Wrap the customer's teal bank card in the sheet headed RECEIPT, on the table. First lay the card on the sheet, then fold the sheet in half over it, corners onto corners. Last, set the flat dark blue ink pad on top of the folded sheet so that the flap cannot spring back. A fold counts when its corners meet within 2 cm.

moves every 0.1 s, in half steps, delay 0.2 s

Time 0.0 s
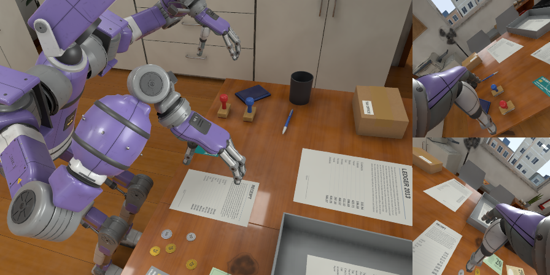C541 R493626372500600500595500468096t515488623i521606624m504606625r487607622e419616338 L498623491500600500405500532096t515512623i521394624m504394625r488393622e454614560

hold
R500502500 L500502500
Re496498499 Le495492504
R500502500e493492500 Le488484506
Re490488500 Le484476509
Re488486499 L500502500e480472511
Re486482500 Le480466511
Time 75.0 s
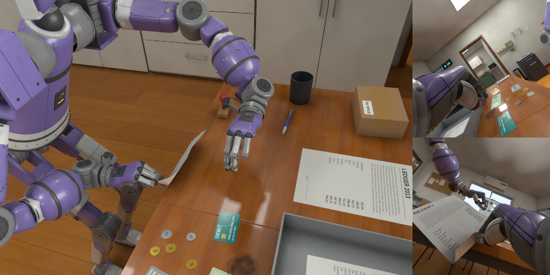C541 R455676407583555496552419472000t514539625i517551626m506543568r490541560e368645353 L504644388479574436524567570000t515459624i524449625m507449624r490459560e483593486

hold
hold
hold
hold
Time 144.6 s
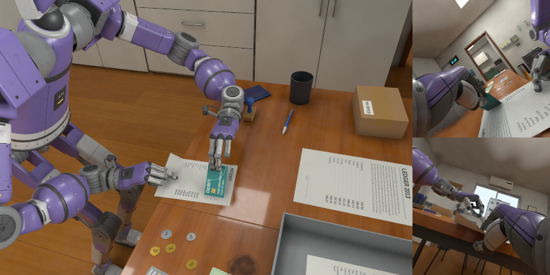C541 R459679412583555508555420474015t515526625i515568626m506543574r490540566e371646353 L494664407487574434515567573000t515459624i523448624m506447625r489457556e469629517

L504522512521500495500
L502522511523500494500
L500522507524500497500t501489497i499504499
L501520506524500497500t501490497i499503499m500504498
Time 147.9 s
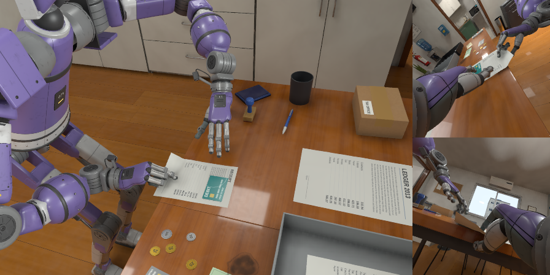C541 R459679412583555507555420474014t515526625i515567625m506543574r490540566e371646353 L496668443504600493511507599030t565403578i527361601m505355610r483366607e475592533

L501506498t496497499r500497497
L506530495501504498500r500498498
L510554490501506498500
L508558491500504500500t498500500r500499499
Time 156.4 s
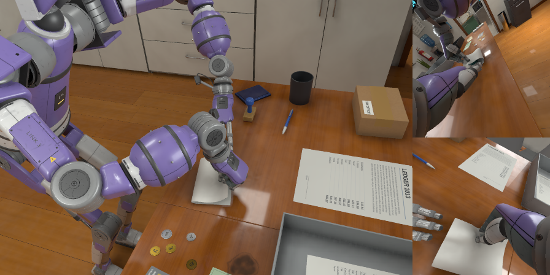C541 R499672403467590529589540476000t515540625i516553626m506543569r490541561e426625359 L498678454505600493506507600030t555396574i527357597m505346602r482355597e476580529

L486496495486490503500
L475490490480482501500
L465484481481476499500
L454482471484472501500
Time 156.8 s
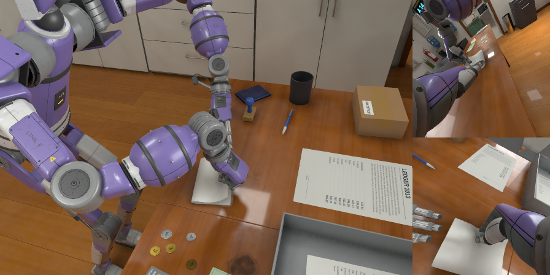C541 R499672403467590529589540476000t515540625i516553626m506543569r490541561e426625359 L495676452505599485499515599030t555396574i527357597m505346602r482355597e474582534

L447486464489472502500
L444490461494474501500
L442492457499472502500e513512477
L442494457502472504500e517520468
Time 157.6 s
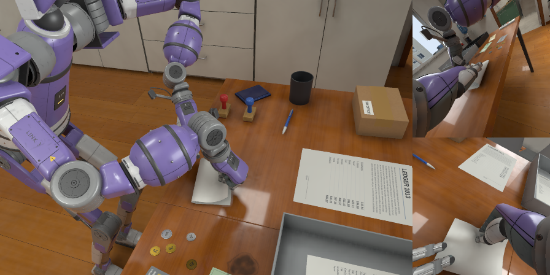C541 R499672403467590529589540476000t515540625i516553626m506543569r490541561e426625359 L472672436508599485457516589030t555396574i527357597m505346602r482355597e478589527

L476540489e504550473
L488548499502498501500e498544489
L493544503e496536495
L497532501e497524498
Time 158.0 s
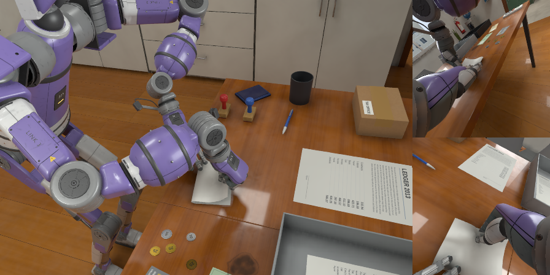C541 R499672403467590529589540476000t515540625i516553626m506543569r490541561e426625359 L466680434505600492449510585030t555396574i527357597m505346602r482355597e479599520

L500520500e497516498
L499496497e501498496
L500472490m500503503e508476488
L501454467
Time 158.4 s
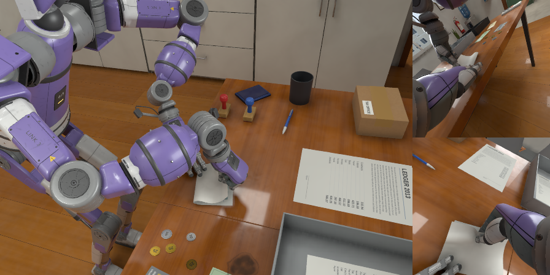C541 R499672403467590529589540476000t515540625i516553626m506543569r490541561e426625359 L465683433505599491449510585030t555396574i527357597m505345600r482355597e479602519

L499450438
L499468424
L498496418e513500414
L496518439
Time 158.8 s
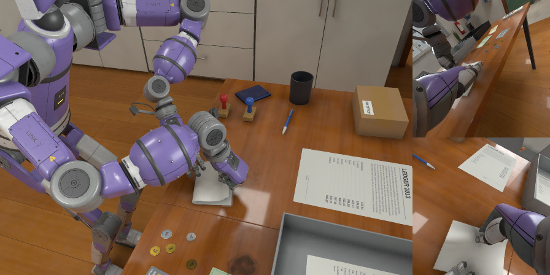C541 R499672403467590529589540476000t515540625i516553626m506543569r490541561e426625359 L465674422505600492449510585029t555396574i527357597m504347602r482355597e482597508

L493530471
L492536497
L492538504
R503498499498500492500t501505498i501495498m500500501 L494530501
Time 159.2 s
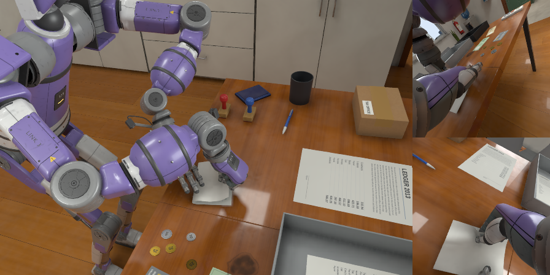C541 R499672403467590529589540476000t515540625i516553626m506543569r490541561e426625359 L464680414505600492449509585029t555396574i527357597m504347602r482355597e482602499

R506498499498498482500t500503498i500498499m500500503r500499502 L498518499
R506494499497498473500t501498499i500502499m500500505r500499504 L499510502
R508490498497498469500t500494500i499507500r500499504 L499506502
R508480498497498466500t501496500i499505500 Lm502503505
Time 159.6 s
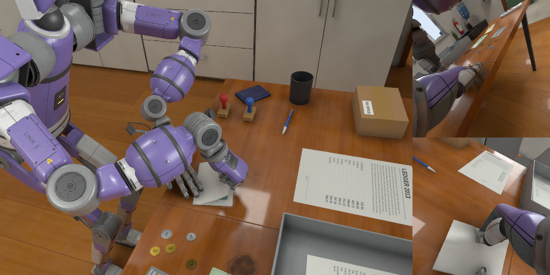C541 R500672403478594527593529477000t514539625i516554626m506543572r490540563e423626357 L463684414506599491449511585031t555396574i527357597m503344598r482355597e481606500

R504470498498500467500t500494500i499506500 Lm502504506r500500501
R498448492495500475500 Lm502505506e502492494
R492428480492498487500t500492500i499508500 Lm502506506
R483424461487496494500t500488500i499513500e491458464
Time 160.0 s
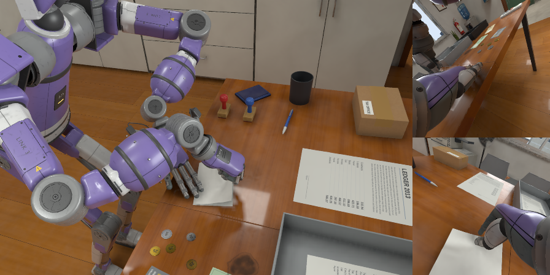C541 R501665402499597524597506477004t515533625i516560625m506543574r490540566e417627352 L463684414506599490449511585031t555396574i527357597m504344599r482354597e481606499

R473436445488494496500t501484500i500517500e476454454 Lm502506506r500500499
R464452432488494496500t500486500i500514500 Lm501506507
R461462422488496496500 Lm501506508r500501500
R460474417488496496500 Lm501507508
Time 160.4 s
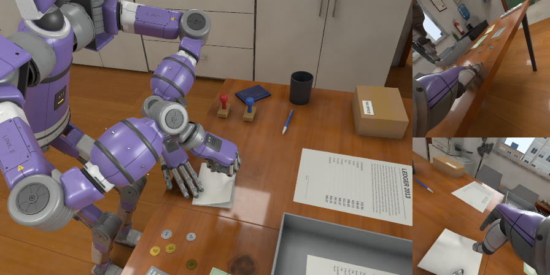C541 R496650391503599515598500480028t515518625i515577625m506543574r490540566e411618343 L463684414506599490449511585031t555396574i527357597m505345599r482355597e481606499

R460480414488496496500 Lm501507508
R459486416488496496500
R459490416488496496500 Lm501507508
R463494426489496498500 Lm501508509
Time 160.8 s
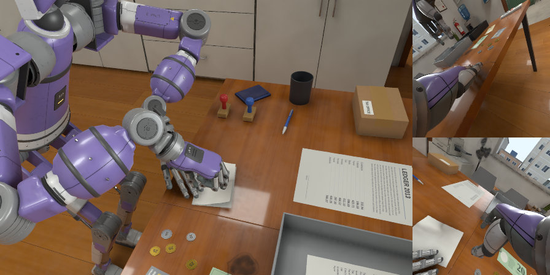C541 R487646372506600506598495483033t515514625i515580625m506543574r490540566e397612335 L463684414506599490449512585030t555396574i527357597m505345600r483356597e481606499

R472496442491496499500
R485500465
R494500484
hold
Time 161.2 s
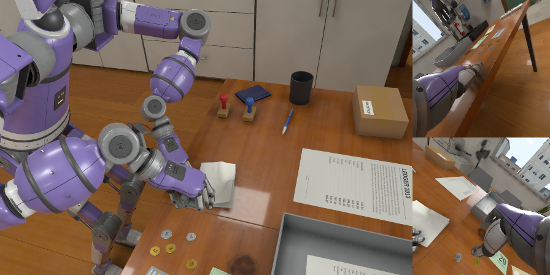C541 R481645360507600500599493486033t515513625i515580625m506543574r490540566e386608331 L463684414506599490449512585030t555396574i527357597m505345601r483356597e481606499

R500500500500500500500
hold
L498492503m501508509
L498468503
L502440504m500508507e509448504
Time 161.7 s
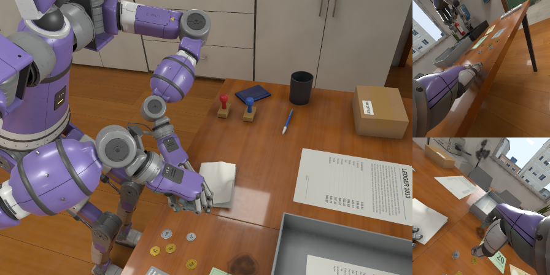C541 R481645359507600500599493486033t515513625i515580625m506543574r490540566e385608331 L463683414506599490449512585029t555396574i527357597m505347603r483356597e482605500

L507420507m499499499e509432511
L514408522m499495494e506416531
L524400539m499493493e497406554
L537404555502502501500
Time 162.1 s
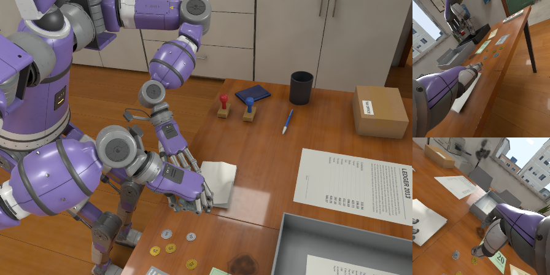C541 R481645359507600500599493486033t515513625i515580625m506543574r490540566e385608331 L465667416505599491449510585028t555396574i527357597m505351607r483356597e483592503

L546418568503502502500
L552432580
L558440589503500502500
L558452591e439474609
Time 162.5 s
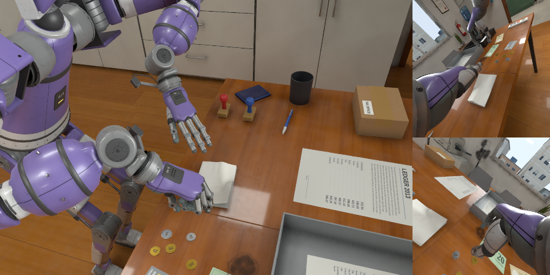C541 R481645359507600500599493486033t515513625i515580625m506543574r490540566e385608331 L474649430504600492450509586030t555396574i527357597m504347602r483356597e478575523

L561460591502502501500e435512608
L565470596504502501500e435530598
L564478598504502501500e436532582
L564484598e439530567
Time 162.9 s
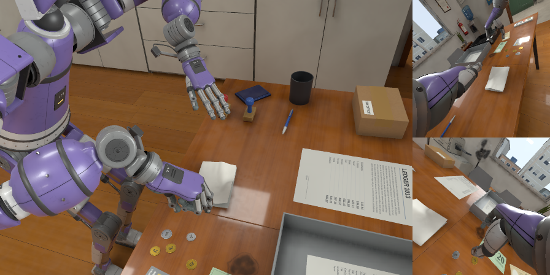C541 R481645359507600500599493486033t515513625i515580625m506543574r490540566e385608331 L488640450503600494450507586030t555396574i527357597m504347602r483356597e464575547

L564490598503502502500
L564496600
L564504600504502501500
L564510600504502501500
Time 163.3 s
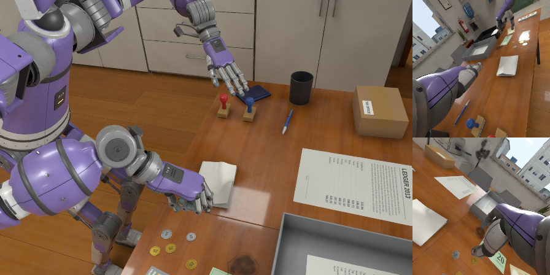C541 R481645359507600500599493486033t515513625i515580625m506543574r490540566e385608331 L502637472502600495451505587030t555396574i527357597m504347602r483356597e453580559

L564518598
L565528596504502501500
L562536594e507504497
L556552587504502501500e513504495
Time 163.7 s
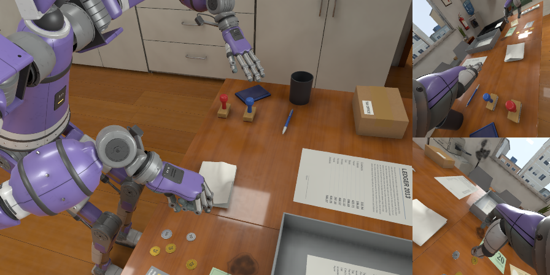C541 R481645359507600500599493486033t515513625i515580625m506543574r490540566e385608331 L516641493501600497452503588030t555396574i527357597m504347602r483356597e449584562

L552568580e522508486
L540574559
L522562532503502499500
R500500500 L508544513
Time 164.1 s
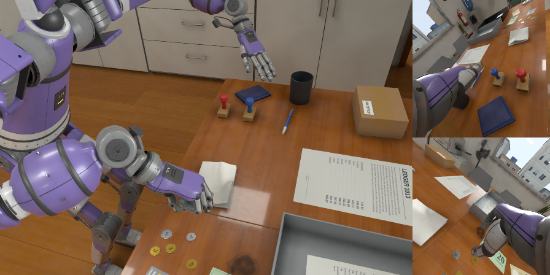C541 R481645359507600500599493486033t515513625i515580625m506543574r490540566e385608331 L527654509500600498453502588030t555396574i527357597m504347602r483356597e453586559

L502518504
hold
hold
hold
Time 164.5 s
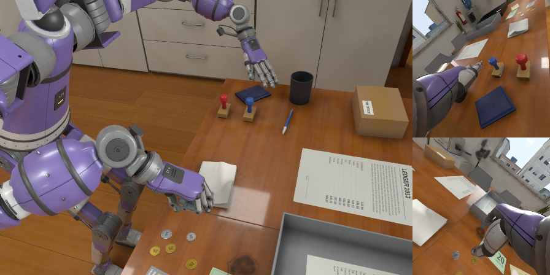C541 R481645359507600500599493486033t515513625i515580625m506543574r490540566e385608331 L528660511500600499453501588030t555396574i527357597m504347602r483356597e454587558

Lt505503501i500502502m500501500
Lt520521513i499511511m501508507r500509509
Lt520550532i498521519m502522517r502552523
Lt496578545i498529521m502535519r506593502
Lt452590538m501537515r507589462
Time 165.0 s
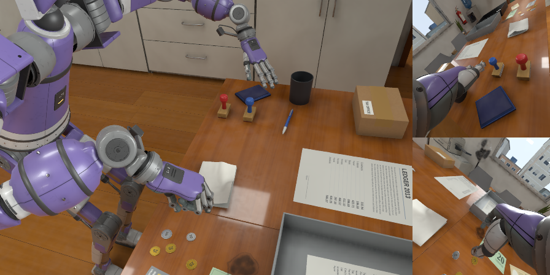C541 R481645359507600500599493486033t515513625i515580625m506543574r490540566e385608331 L528660511501600499453501588039t574416587i526367608m505356610r483371610e454587558

Lt442570519i499516508r505550447
Li499509504m500511502
Lt482517497
Lt493506498r500500497
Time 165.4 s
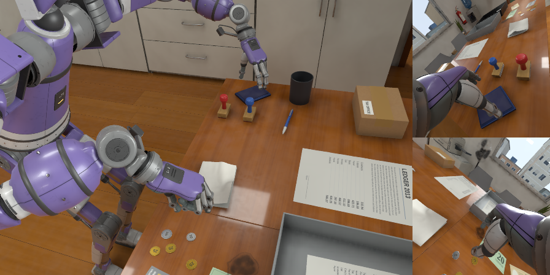C541 R481645359507600500599493486033t515513625i515580625m506543574r490540566e385608331 L528660511501600499453501588096t522507625i524392623m506392625r490460569e454587558

Lt497500500i500502501m500503500
L501510498t498499500m500502500
L501522498
L501536498
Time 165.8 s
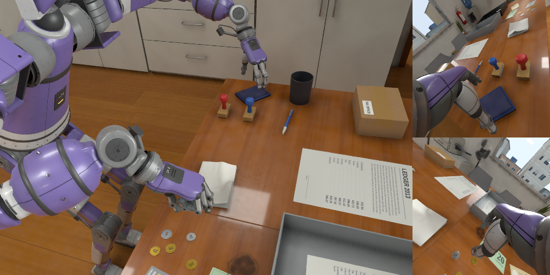C541 R481645359507600500599493486033t515513625i515580625m506543574r490540566e385608331 L528660511501600499453501588096t516511624i524395624m506395625r490460566e455588558

L501546498
L500548500500498500500
L500540500t500498501i500502501m500502501
L500530500
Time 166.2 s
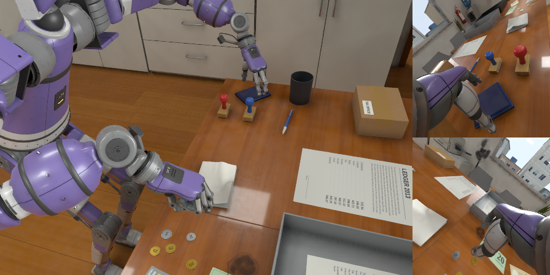C541 R481645359507600500599493486033t515513625i515580625m506543574r490540566e385608331 L528669511500600499453501588096t515511623i524395625m506395625r490460566e457591556

L500520500m500502500
L500512500
hold
hold
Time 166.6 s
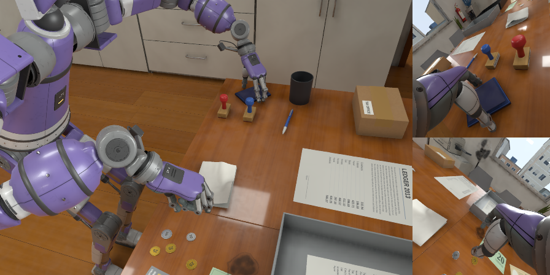C541 R481645359507600500599493486033t515513625i515580625m506543574r490540566e385608331 L529674511501600499453501588096t515509624i524399626m506397625r490460566e458593555

Lt500496500i500500499m500503500
Lt500495500i500502499m500505500
Lt500495500i500501499m500505500
Lt500495500m500505500
Lt500495500m500505500
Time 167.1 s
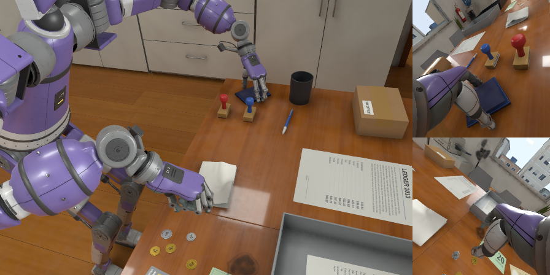C541 R481645359507600500599493486033t515513625i515580625m506543574r490540566e385608331 L528674510501600499453501588087t515504624i523403627m506401625r490460566e458593555

Lt499495500m500505500
Lt499495500i501492498m501505500
Lt500499500m501500500
Lt500495501i500496499m500502500r500500499
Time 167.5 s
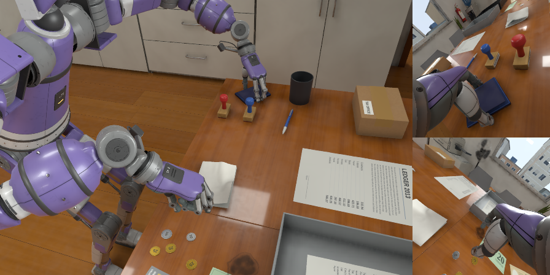C541 R481645359507600500599493486033t515513625i515580625m506543574r490540566e385608331 L528674510501600499453501588079t515499624i523403627m506406625r490460566e458593555

Lt501490501i500502501m500505500r500500497
Lt501489501
Li500503501m500506500r500500497
Lt500492500m500507500r500500497
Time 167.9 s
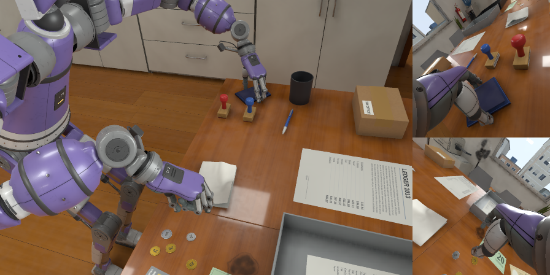C541 R481645359507600500599493486033t515513625i515580625m506543574r490540566e385608331 L528674511500600499453501588079t516497625i524400626m506406625r490460564e458593555

hold
Lr500500497
L500500500r500499497
L500494500
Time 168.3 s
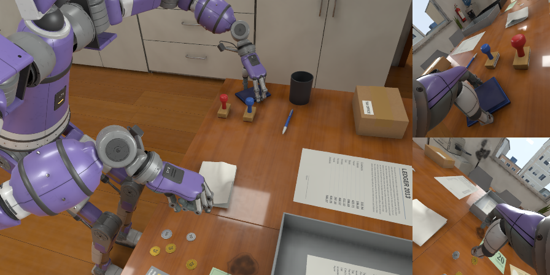C541 R481645359507600500599493486033t515513625i515580625m506543574r490540566e385608331 L528674510500600499453501588078t516497625i524402627m506406625r490460560e458593555

L500486500t500492500r500499497
L500472500e494482505
L500458500
L499442494i500501500m500508500r500499499
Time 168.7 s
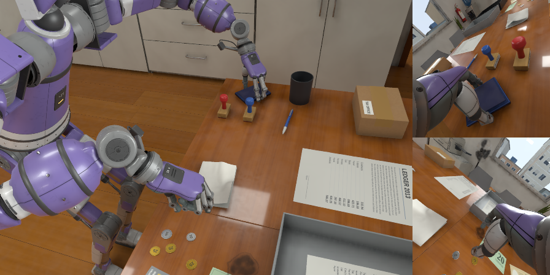C541 R481645359507600500599493486033t515513625i515580625m506543574r490540566e385608331 L528671510500600499453501588078t516496625i524402627m506405625r490458557e457591556

L494432484
L489422466500496500500
L483422447500490500500
L476432432499484502500
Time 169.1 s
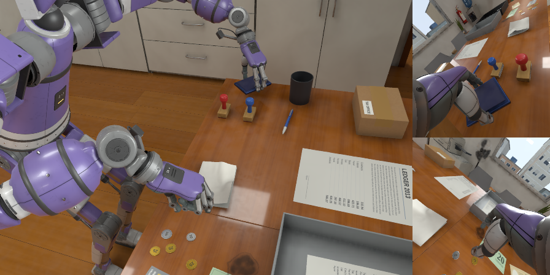C541 R481645359507600500599493486033t515513625i515580625m506543574r490540566e385608331 L527657507501600499452501588077t516496625i523403627m506405625r490457556e454586559

L471444422499480502500
L470454414500478500500
L469462408498478499500
L468470405497476501500
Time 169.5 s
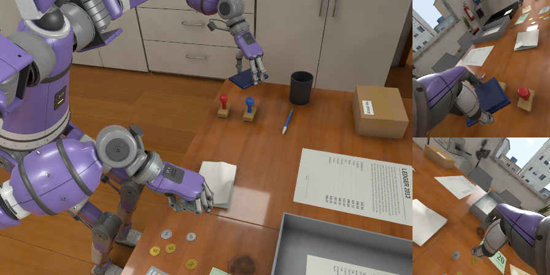C541 R481645359507600500599493486033t515513625i515580625m506543574r490540566e385608331 L521644491501600500440501580077t516496625i524403627m506405625r490457556e453582559

L468478405499476502500
L468484405499478502500e543468455
L469488404498478499500e548472448
L468492402500476500500e552476439
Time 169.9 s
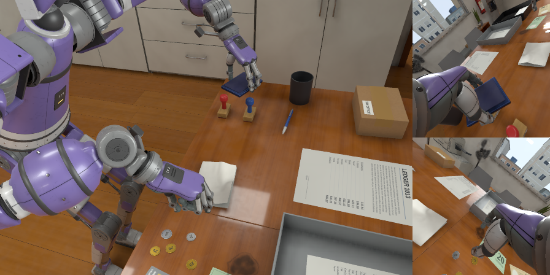C541 R481645359507600499599493486033t515513625i515580625m506543574r490540566e385608331 L514639470501600499428501569077t516496625i524403627m506405625r490457556e460577552

L466496401499476502500e556478422
L466500401499476502500e556482412
L469502401498476499500e554486401
L469510401498478499500e549492393
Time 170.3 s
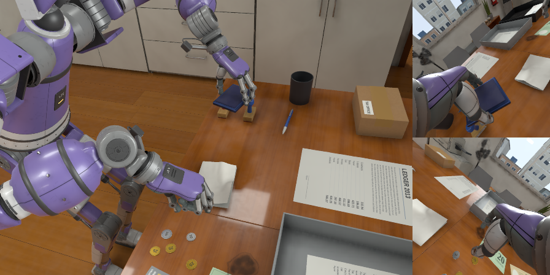C541 R481645359507600500599493486033t515513625i515580625m506543574r490540566e385608331 L507638450501600500417501556077t516496625i524403627m506405625r490457556e471572536

L471514405498478499500e542498390
L469518404500478500500e535500383
L471522405500478500500e526506382
L473530409500476500500e517518380
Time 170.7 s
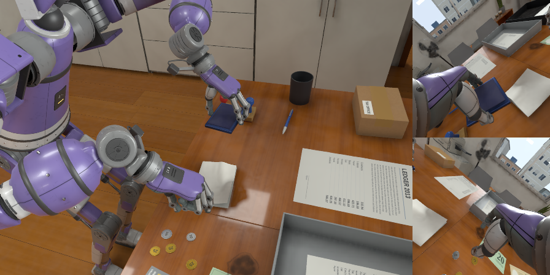C541 R481645359507600499599493486033t515513625i515580625m506543574r490540566e385608331 L500641429501600500409501541077t516496625i524403627m506405625r490457556e480571512

Re501492498 L476540411497476501500e507530384
L480552416498480499500e500538391
L487558428498484499500
L493558454500490500500
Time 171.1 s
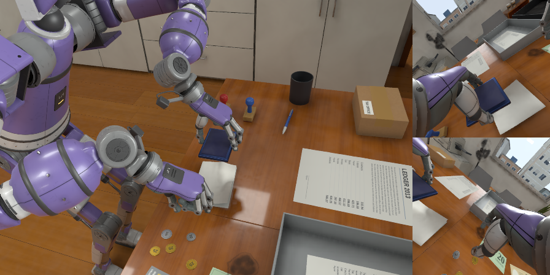C541 R481644359507600499599493486033t515513625i515580625m506543574r490540566e385606331 L494650409501600500403501525077t516496625i524403627m506405625r490457556e482577487

L500546478
L502526494
hold
L500500500
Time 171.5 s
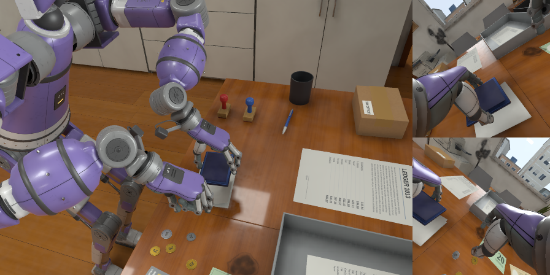C541 R481645359507600500599493486033t515513625i515580625m506543574r490540566e385606331 L493660403501600500402501521077t516496625i524403627m506405625r490457556e481585478

hold
L500504500
L499524502
L496542502e498522492
L497546501e498524489
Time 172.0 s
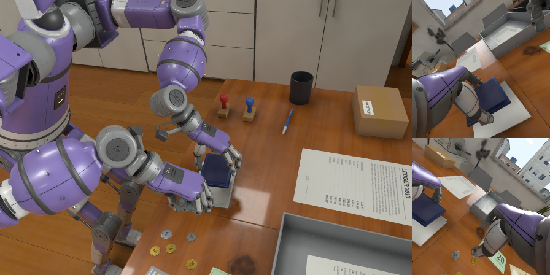C541 R481645359507600500599493486033t515513625i515580625m506543574r490540566e385606331 L493662403501600500402501521077t516496625i524403627m506405625r490457556e481586478

L500540500e498522492
L500532500
L499524502
L500516500
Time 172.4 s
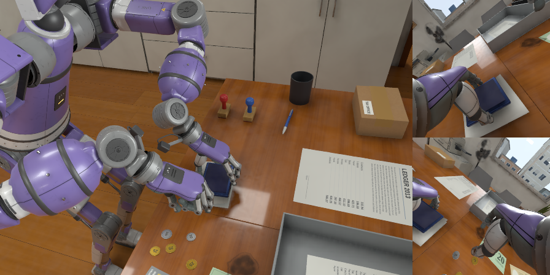C541 R481645359507600500599493486033t515513625i515580625m506543574r490540566e385607330 L493671403501600500402501521077t516496625i524403627m506405625r490457556e481591476

L500510500
Lt499490500r500499500
hold
L500500500
